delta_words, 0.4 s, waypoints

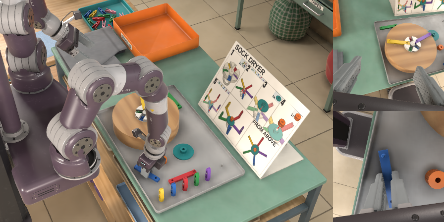R -56 1366 1077, -19 97 12, 59 1 81, 15. L -264 1114 1409, 68 73 7, 10 0 -99, 94. Base. Camera 2247, 1 71 71, 100 -1 0

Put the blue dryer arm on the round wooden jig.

R left 3 up 39 away 13 ccw 11 tipright 2 close 15 L right 0 B500500500
